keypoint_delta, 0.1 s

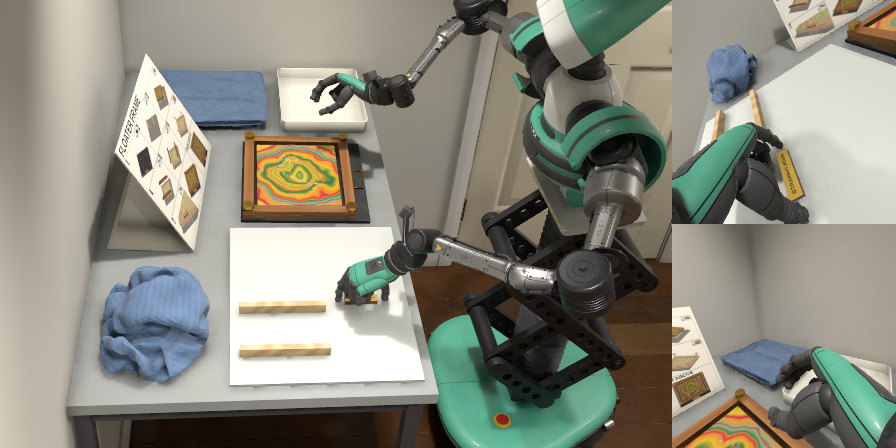R 39 1149 1890, -74 67 -9, -39 -31 87, 31, tips 15 24 124, 24 70 125, 6 70 125, -10 40 66, -21 39 59. L 142 1277 1332, -1 99 15, 100 -1 10, 58, tips 15 3 125, 15 -96 125, 6 -44 75, -10 -40 66, -22 -39 59. Base. Camera 1300, 4 63 78, 100 -7 0

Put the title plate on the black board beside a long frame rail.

R500500500502501497498498504t500500499m500500500r500500500l500500500 L500500500494500499506500500t500497500i500506500m500500500r500499500l500500500 B500500500
